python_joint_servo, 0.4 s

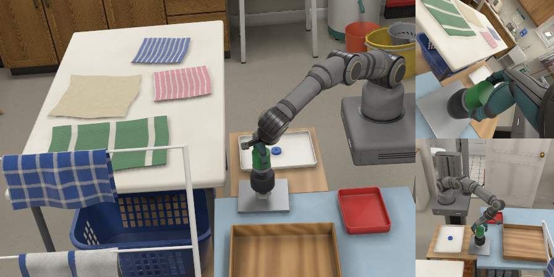R joints -47 56 4 42 -33 104 125, 462 309 156, 0 0 -100, 22 -98 0, 60, tips 13 3 104, 18 75 105, 3 75 105. Torso joints 575. Base. Camera 467 1647 1221, 8 -80 -59, -99 -3 -10
arm.servo_j([-0.814, 0.981, 0.063, 0.727, -0.571, 1.816, 2.180])
arm.gripper.move(0.060)
arm.move_thumb(0.013, 0.003, 0.104)
arm.move_index(0.018, 0.075, 0.105)
arm.move_middle(0.003, 0.075, 0.105)
torso.move(0.575)
base.move(0.000, 0.000, 0.000)

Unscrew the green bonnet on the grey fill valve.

arm.servo_j([-0.815, 1.017, 0.057, 0.662, -0.555, 1.861, 2.208])
arm.gripper.move(0.045)
arm.move_thumb(0.013, 0.012, 0.104)
arm.move_index(0.018, 0.066, 0.105)
arm.move_middle(0.003, 0.067, 0.105)
